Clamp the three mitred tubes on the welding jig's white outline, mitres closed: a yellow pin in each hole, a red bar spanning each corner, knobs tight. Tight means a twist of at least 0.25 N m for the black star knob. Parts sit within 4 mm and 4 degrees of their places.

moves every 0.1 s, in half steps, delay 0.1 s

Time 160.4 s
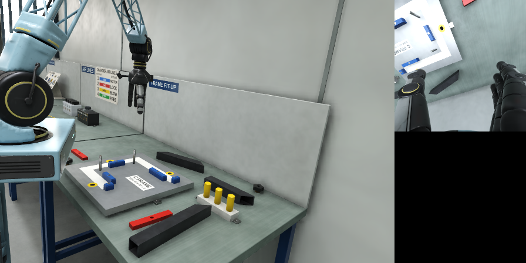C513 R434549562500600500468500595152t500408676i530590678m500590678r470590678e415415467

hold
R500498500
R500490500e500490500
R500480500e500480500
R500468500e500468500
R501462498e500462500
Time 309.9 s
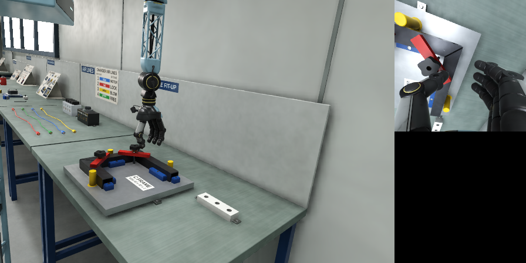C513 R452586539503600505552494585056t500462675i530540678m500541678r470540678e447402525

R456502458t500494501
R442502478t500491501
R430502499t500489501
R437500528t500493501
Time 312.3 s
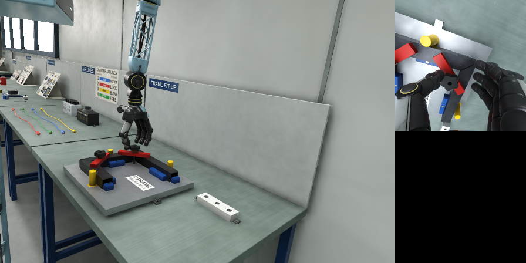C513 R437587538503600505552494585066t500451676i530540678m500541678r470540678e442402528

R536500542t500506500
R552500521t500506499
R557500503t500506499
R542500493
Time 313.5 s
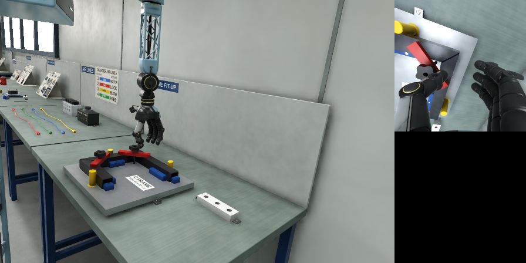C513 R449587545504600505552494585058t500459675i530540678m500541678r470540678e443403527

R484500441t500494501
R464500453e537502477
R448502470t500492501e516504491
R436502488t500491501e492506507
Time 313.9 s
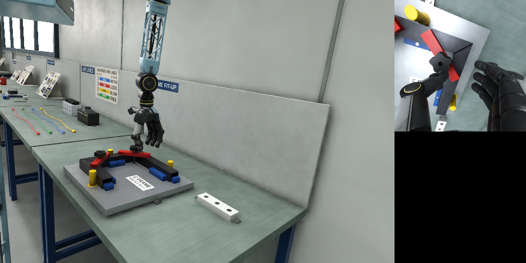C513 R450587533504600505552493585056t500462675i530540678m500541678r470540678e452402522

R438502514e468504521
R450502534e449502532
R473502547
R491498554t500502500
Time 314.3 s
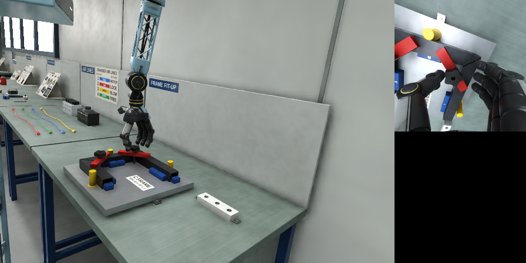C513 R438587534504600505552494585065t500452676i530540678m500541678r470540678e447403525

R512498554t500504500
R530500550t500505500
R546500534t500506500
R558500511t500507500
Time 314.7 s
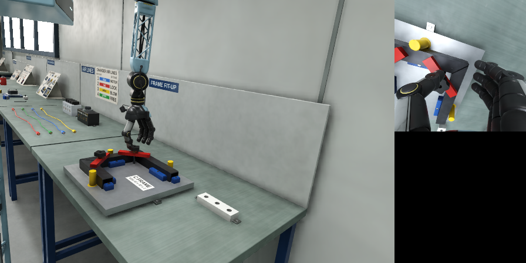C513 R439587544503600505552494585065t500452676i530540678m500541678r470540678e438403530

R559500487
R551500464t500504499
R530500448
R505500439
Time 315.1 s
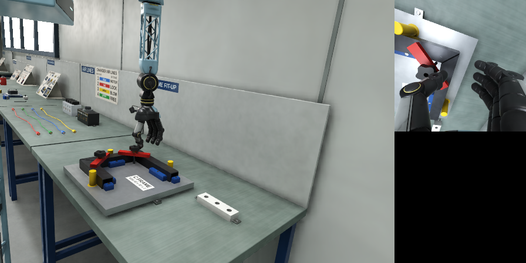C513 R450587544503600505552494585057t500460676i530540678m500541678r470540678e443403527

R483500443t500497500
R462502452t500494501
R448502470t500492501
R438502489t500491502
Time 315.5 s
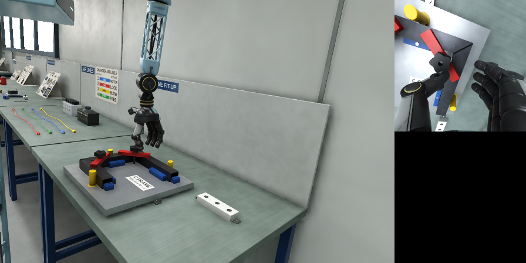C513 R450587533504600505552494585053t500464675i530540678m500541678r470540678e452403522

R440504502t500491501
R460506503
R484508496t500499500
R494508490t500501500e515510492
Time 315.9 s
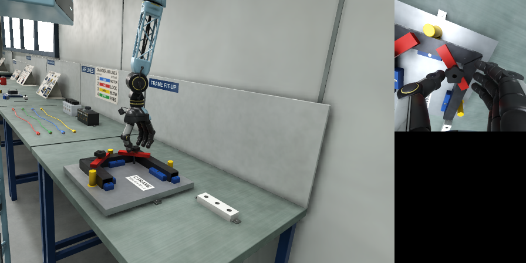C513 R440588531504600505552494585064t500453676i530540678m500541678r470540678e450404523

R497506489t500503500
R497502494t500504500
hold
hold
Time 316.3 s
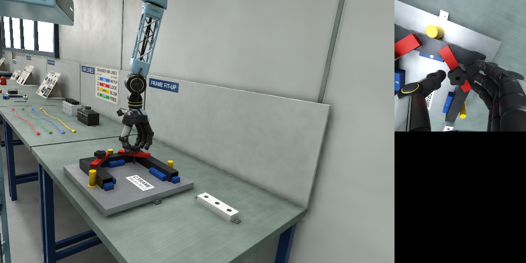C513 R439589530504600505552494585062t500455676i530540678m500541678r470540678e452405522

hold
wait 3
Rt500504500i500497500m500496500r500497500
Rt500507500i500493500m500493500r500493500
Rt500510500i500490500m500490500r500490500
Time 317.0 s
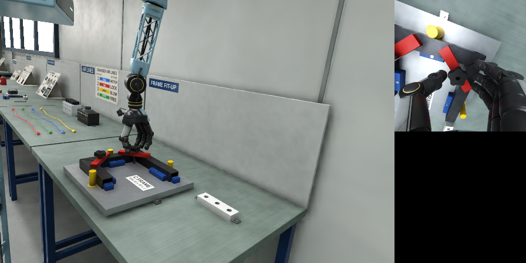C513 R439589530503600505552494585057t500458676i530539678m500539678r470539678e452405522

Rt500512500i500489500m500489500r500488500
R500500500t500500499i500488500m500488500r500488500
Rt500504499i500501500m500500499r500501500
Rt500513496i500499499m500498499r500500499
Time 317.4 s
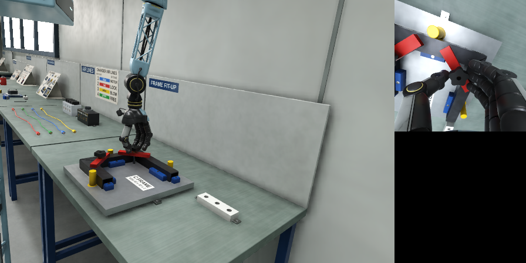C513 R439589530503600505552494585042t500463677i530526678m500528679r470526678e452405522

Rt500525492i500495497m500495497r500496497
Rt500529489i500490496m500489496r500490496
Rt500527490
Rt500527491i500493499m500484496r500492499
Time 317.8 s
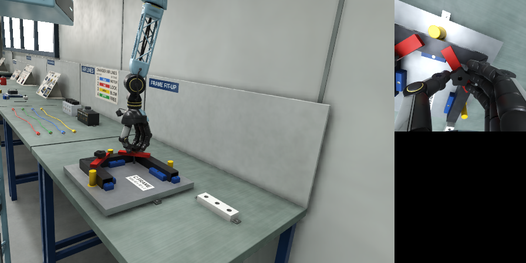C513 R438589529503600505552494585039t500468675i530521675m500530677r470521675e452406522

Rm500483496
Rt500525492i500497500r500497500
Rt500525491m500481495
Rr500498499
R504498509500508500500
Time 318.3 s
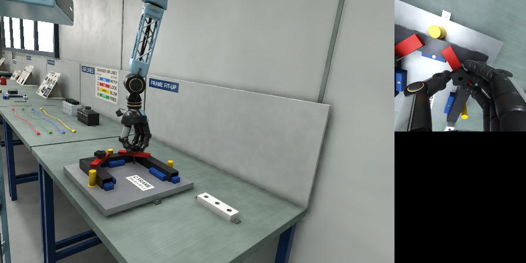C513 R438589529503600505552494585038t500469675i530516674m500530678r470517675e453406522

R504498509500546500500
R505498507501586498500
R505498507501610498500
R506498506500616500500
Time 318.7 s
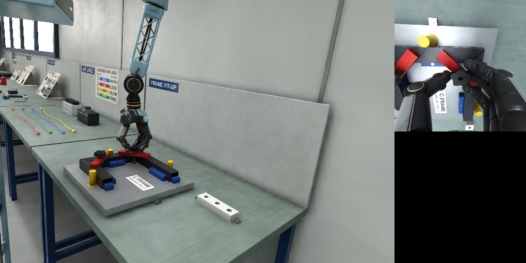C513 R438589529505600503580494559038t500469675i530516674m500531678r470517675e454406521

R506498506502616501500e554514463
R506496506503608499500m500482495e563518454
R510496510501572498500t500524491m500486496e542510468
R510496510500532500500e517502486
